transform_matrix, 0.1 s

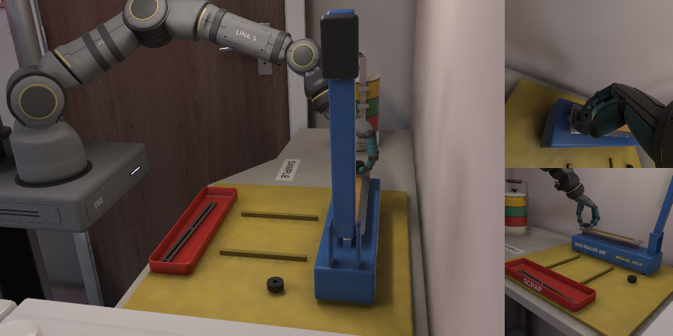R 656 75 115, -1 1 -100, 87 -49 -2, 23, tips 14 22 104, 17 57 105, 3 56 104. Base. Camera 716 -824 491, -26 89 -39, 97 25 -7
matrix: 0.493 0.870 -0.012 0.656 0.870 -0.493 0.011 0.075 0.004 -0.016 -1.000 0.115; gripper: 0.023; thumb: 0.014 0.022 0.104; index: 0.017 0.057 0.105; middle: 0.003 0.056 0.104
base: 0.000 0.000 0.000

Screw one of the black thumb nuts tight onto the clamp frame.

matrix: -0.097 0.995 -0.012 0.655 0.995 0.097 0.001 0.075 0.003 -0.012 -1.000 0.115; gripper: 0.026; thumb: 0.013 0.020 0.104; index: 0.017 0.060 0.105; middle: 0.003 0.059 0.104
